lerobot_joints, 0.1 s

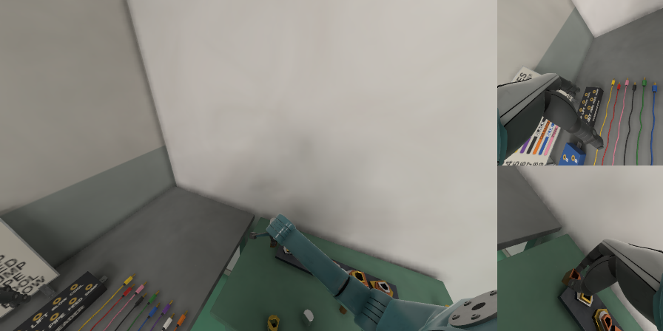R joints 12 23 -17 102 -6 -82 55, 465 -318 84, 0 -1 -100, 81 -59 1, 10, tips 15 29 124, 15 62 125, 7 45 62. L joints 110 82 -122 129 51 -55 61, 408 341 257, 0 0 -100, -100 0 0, 96, tips 15 12 123, 21 -106 124, 4 -106 125. Torso joints 468. Base. Head -25 30. Camera 108 -38 690, 79 -37 -50, -42 -91 0
{"right_j1.pos": 11.8, "right_j2.pos": 23.1, "right_j3.pos": -16.7, "right_j4.pos": 101.8, "right_j5.pos": -5.5, "right_j6.pos": -82.3, "right_j7.pos": 54.9, "right_grip.pos": 10, "right_thumb_x.pos": 15.1, "right_thumb_y.pos": 28.7, "right_thumb_z.pos": 124.1, "right_index_x.pos": 15.3, "right_index_y.pos": 62.0, "right_index_z.pos": 125.1, "right_middle_x.pos": 6.9, "right_middle_y.pos": 44.6, "right_middle_z.pos": 62.4, "left_j1.pos": 110.3, "left_j2.pos": 82.2, "left_j3.pos": -122.2, "left_j4.pos": 129.3, "left_j5.pos": 50.5, "left_j6.pos": -55.2, "left_j7.pos": 60.7, "left_grip.pos": 100, "left_thumb_x.pos": 15.2, "left_thumb_y.pos": 12.0, "left_thumb_z.pos": 123.1, "left_index_x.pos": 21.2, "left_index_y.pos": -105.7, "left_index_z.pos": 124.2, "left_middle_x.pos": 4.1, "left_middle_y.pos": -106.2, "left_middle_z.pos": 125.3, "t1.pos": 468.3, "forward.pos": 0.0, "left.pos": 0.0, "turn_left.pos": 0.0, "pan.pos": -24.9, "tilt.pos": 30.0}

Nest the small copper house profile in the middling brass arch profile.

{"right_j1.pos": 7.9, "right_j2.pos": 33.6, "right_j3.pos": -15.2, "right_j4.pos": 104.0, "right_j5.pos": 12.1, "right_j6.pos": -69.2, "right_j7.pos": 38.7, "right_grip.pos": 0, "right_thumb_x.pos": 16.2, "right_thumb_y.pos": 42.6, "right_thumb_z.pos": 120.3, "right_index_x.pos": 17.1, "right_index_y.pos": 48.3, "right_index_z.pos": 120.3, "right_middle_x.pos": 6.9, "right_middle_y.pos": 44.6, "right_middle_z.pos": 62.3, "left_j1.pos": 110.3, "left_j2.pos": 82.2, "left_j3.pos": -122.2, "left_j4.pos": 129.3, "left_j5.pos": 50.5, "left_j6.pos": -55.2, "left_j7.pos": 60.7, "left_grip.pos": 100, "left_thumb_x.pos": 15.2, "left_thumb_y.pos": 12.0, "left_thumb_z.pos": 123.1, "left_index_x.pos": 21.2, "left_index_y.pos": -105.7, "left_index_z.pos": 124.2, "left_middle_x.pos": 4.1, "left_middle_y.pos": -106.2, "left_middle_z.pos": 125.3, "t1.pos": 468.3, "forward.pos": 0.0, "left.pos": 0.1, "turn_left.pos": 0.0, "pan.pos": -24.8, "tilt.pos": 30.1}
